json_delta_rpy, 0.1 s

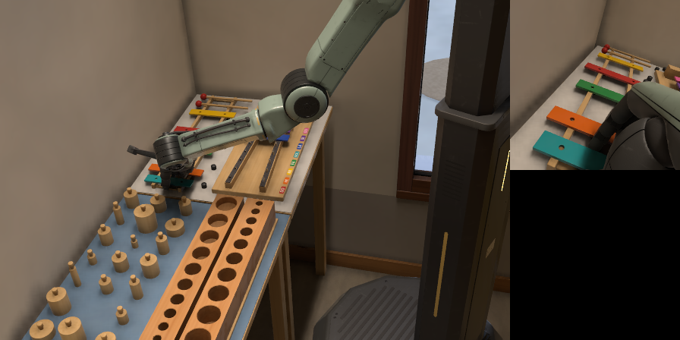R 616 274 763, 34 7 -94, 36 -93 6, 13, tips 19 33 148, 20 78 150, 8 53 89, -13 48 80. Base. Camera -510 1148 1814, 54 -59 -60, -77 -63 -8

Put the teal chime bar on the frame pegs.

{"arm": {"grip": 0.00, "thumb": {"thumb_x": 0.1, "thumb_y": 3.9, "thumb_z": -1.1}, "index": {"index_x": 0.1, "index_y": -2.4, "index_z": -1.4}}}
